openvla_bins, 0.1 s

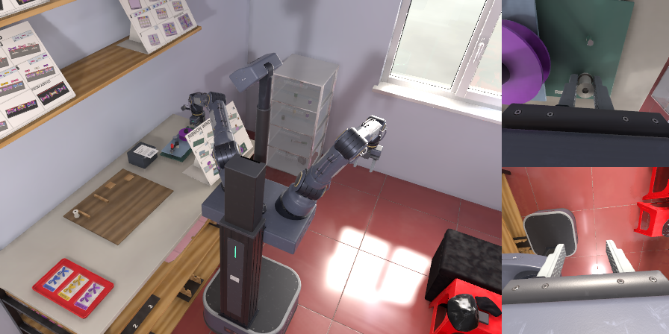R 506 -2 1807, -4 77 64, 89 33 -33, 62. L -319 -218 2436, -4 77 64, 39 -58 72, 23. Base. Camera 1441, 4 -77 -64

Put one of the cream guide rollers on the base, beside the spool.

128 128 128 128 128 128 144 128 129 129 129 127 129 87 128 128 128
